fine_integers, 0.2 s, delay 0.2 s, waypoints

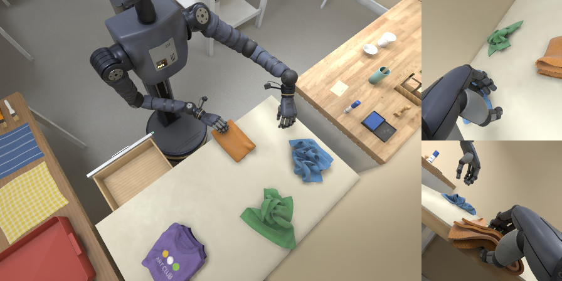R 455 95 825, 75 24 -62, 59 19 79, 37, tips 15 18 125, 21 70 125, 4 70 125, -12 71 121, -27 73 109. L 640 305 927, 15 -10 -98, -80 57 -18, 34, tips 15 -23 124, 21 -71 126, 4 -71 125, -13 -72 122, -28 -74 109. Base. Camera 780 -290 1839, -29 26 -92, 63 77 2
45545,9519,82469,14372,19679,9576,3728,1502,1793,12456,2119,7004,12533,377,7038,12539,-1242,7143,12146,-2749,7314,10924,64020,30476,92684,-13970,27095,-2396,3358,1486,-2258,12419,2121,-7108,12564,408,-7123,12511,-1261,-7164,12156,-2765,-7364,10928,0,0,0

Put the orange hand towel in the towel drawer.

45263,9491,82469,14360,19714,9577,2216,1506,2620,12460,2118,6194,12537,379,6222,12542,-1242,6324,12147,-2751,6484,10925,64048,30460,92638,-13971,27093,-2394,3337,1503,-2259,12435,2126,-7126,12568,407,-7117,12515,-1258,-7099,12149,-2758,-7295,10926,-12,0,-2
